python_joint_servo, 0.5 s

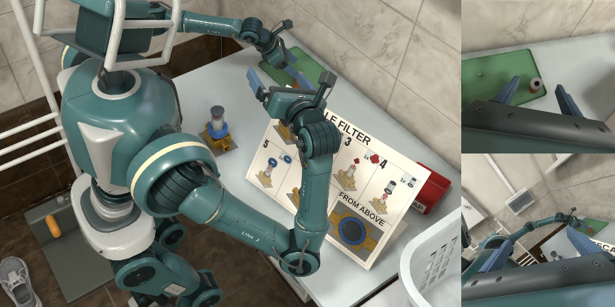R joints 45 35 15 130 -67 84 17, 324 -160 448, 22 97 -12, 91 -24 -33, 110. L joints 69 42 -75 86 -121 47 23, 646 173 104, 63 -30 -71, -43 -90 1, 72. Torso joints 429. Base. Camera -161 -798 1134, 33 56 -76, 87 -50 0
right.servo_j([0.778, 0.614, 0.265, 2.267, -1.164, 1.470, 0.304])
right.gripper.move(0.110)
left.servo_j([1.199, 0.735, -1.305, 1.502, -2.114, 0.823, 0.399])
left.gripper.move(0.072)
torso.move(0.429)
base.move(0.000, 0.000, 0.000)

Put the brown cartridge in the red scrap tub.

right.servo_j([0.777, 0.613, 0.266, 2.267, -1.164, 1.471, 0.303])
left.servo_j([1.214, 0.726, -1.335, 1.480, -2.106, 0.797, 0.399])
